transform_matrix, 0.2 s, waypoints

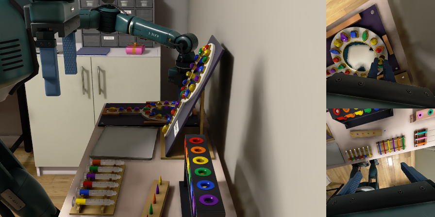R 301 -294 1122, 0 0 -100, 0 -100 0, 110. L 545 321 850, 0 0 -100, 79 -61 0, 15. Base. Camera 458 -885 1290, 1 94 -35, 100 -1 1
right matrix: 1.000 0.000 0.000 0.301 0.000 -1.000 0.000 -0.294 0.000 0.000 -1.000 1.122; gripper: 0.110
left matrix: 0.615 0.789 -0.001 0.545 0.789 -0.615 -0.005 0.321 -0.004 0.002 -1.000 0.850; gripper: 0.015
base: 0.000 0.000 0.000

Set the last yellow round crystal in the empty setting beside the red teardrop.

left matrix: 0.606 0.796 -0.001 0.550 0.796 -0.606 -0.005 0.320 -0.004 0.002 -1.000 0.849; gripper: 0.000
